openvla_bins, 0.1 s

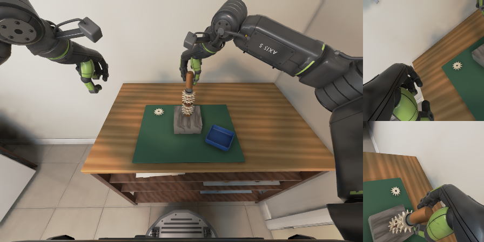R 32 -157 505, 0 66 75, -62 -59 51, 26, tips 15 25 125, 24 66 126, 6 65 125, -10 43 56, -22 42 51. L -239 -106 409, -1 66 75, 0 75 -66, 18, tips 17 -24 106, 17 -70 107, 6 -44 74, -10 -40 66, -22 -40 59. Base. Head 0 49. Camera 1348, 0 -66 -75

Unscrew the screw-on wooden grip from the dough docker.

128 128 128 128 155 159 104 128 128 128 128 130 128 128 130 128 128 127 129 128 127 129 128 128 128 128 128 128 49 128 128 128 128 128 128 128 128 128 128 128 128 128 128 128 128 128 128 128 128
